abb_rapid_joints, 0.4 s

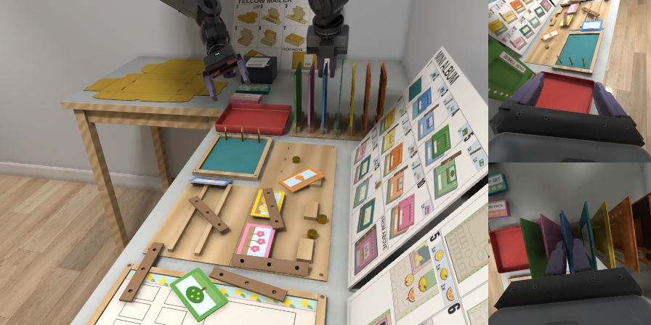R joints 39 30 -62 77 -48 -29 -126, 530 -109 162, 27 32 -91, 77 -64 1, 18. L joints 16 29 -48 70 -59 9 143, 324 57 107, -14 -82 -55, -82 41 -40, 94. Torso joints 773. Base. Camera -50 -876 463, 34 79 -52, 90 -43 -5
T_ROB_R: MoveAbsJ [38.7,30.0,-62.1,77.3,-47.8,-29.1,-125.6], vmax, fine, tool0;
T_ROB_R: g_MoveTo 18.0;
T_ROB_L: MoveAbsJ [16.0,29.2,-48.3,70.4,-59.1,8.5,143.3], vmax, fine, tool0;
T_ROB_L: g_MoveTo 94.0;
Set_torso [773.3];
Set_base [0.0,0.0,0.0];

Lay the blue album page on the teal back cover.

T_ROB_R: MoveAbsJ [38.8,29.9,-62.3,77.2,-47.6,-28.9,-125.6], vmax, fine, tool0;
T_ROB_R: g_MoveTo 0.0;
Set_base [0.0,-0.1,0.0];
